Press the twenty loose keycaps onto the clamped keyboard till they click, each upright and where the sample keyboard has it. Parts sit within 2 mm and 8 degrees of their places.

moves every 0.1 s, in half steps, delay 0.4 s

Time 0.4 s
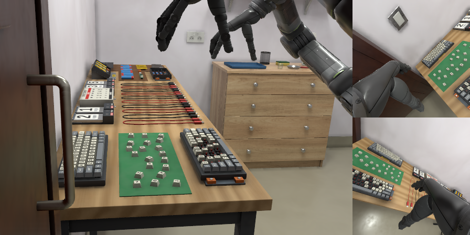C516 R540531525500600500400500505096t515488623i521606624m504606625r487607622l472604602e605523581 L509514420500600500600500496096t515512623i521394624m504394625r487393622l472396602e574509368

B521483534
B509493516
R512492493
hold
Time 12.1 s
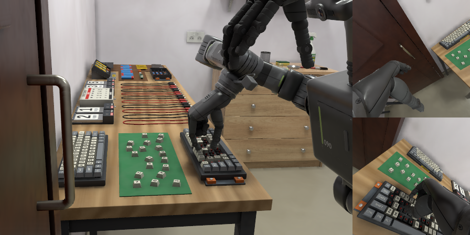C516 R521581468509600501401509488012t515528625i515566626m506543572r490541564l478540558e530532550 L533515381500600500599500517096t515512623i521394624m504394625r487393622l472396602e601519347

R508512502503498494500i499503502
R508494502i499504502
R508480502i499505502e505482497
R505470504
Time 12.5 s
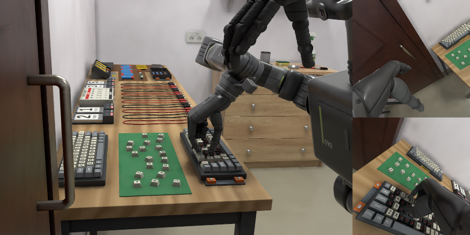C516 R520582468507600500401507488011t515528625i515563624m507544574r490540566l478540559e530533550 L533514381500600500599500517096t515512623i521394624m504394625r487393622l472396602e601519347

R504472503i500501500
Ri500498499
hold
Ri500499500
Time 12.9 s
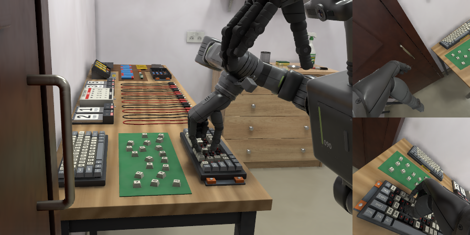C516 R521581468509600501401509487012t515528625i515566626m506544574r490540566l479539559e530532550 L533515380500600500599500517096t515512623i521394624m504394625r487393622l472396602e601519347

R501498502
R494492497
R480484484499500503500
R455482463500498504500
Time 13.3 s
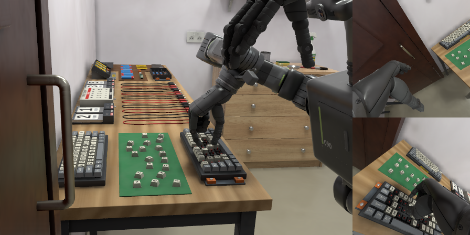C516 R521578468510600501401510487012t515528625i515565625m506544574r490540566l479539559e531530550 L533514381500600500599500517096t515512623i521394624m504394625r487393622l472396602e601519347

R429484443498496505500
R410494430498496505500
R406500426499496507500e485506429
R405508424498498508500
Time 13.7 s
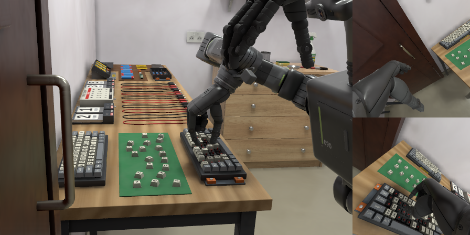C516 R519577467509600501401509487012t515528625i515565626m506544574r490540566l479539559e531530548 L533514381500600500599500517096t515512623i521394624m504394625r487393622l472396602e601519347

R406516426498498508500
R413528431498496508500
R423538441498496508500
R442542456
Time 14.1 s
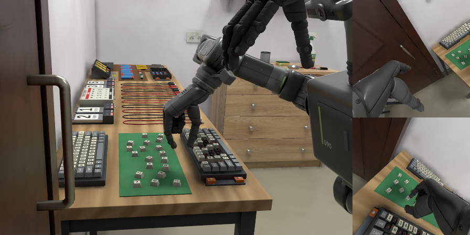C516 R503575453506600501401506485012t515528625i515565626m506544574r490540566l479539559e527531536 L533515380500600500599500517096t515512623i521394624m504394625r487393622l472396602e601519347

R468540474498500505500e496522468
R488530491
R497514499
hold
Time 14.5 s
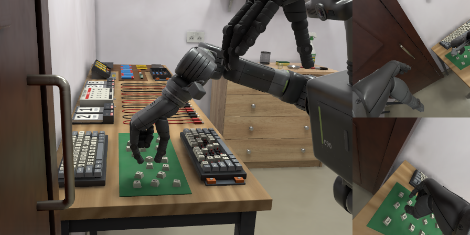C516 R485580439502600501402502482012t515528625i515565626m506544574r490540566l479539559e525536522 L533515380500600500599500517096t515512623i521394624m504394625r487393622l472396602e601519347

hold
hold
R503514501500502500500t500506500i501494500
R503528501
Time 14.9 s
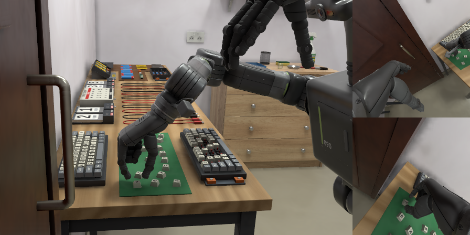C516 R481587436500600500402500482012t515528625i515565626m506544574r490540566l479539559e525539518 L533514381500600500599500517096t515512623i521394624m504394625r487393622l472396602e601519347

R503524501500502500500t500506500i501494500
R501508502t500506500i500494500
Rt500504499i500497499
R502500504t501506498i501494498m500500497r500500498l500500498
R502490504r500500497
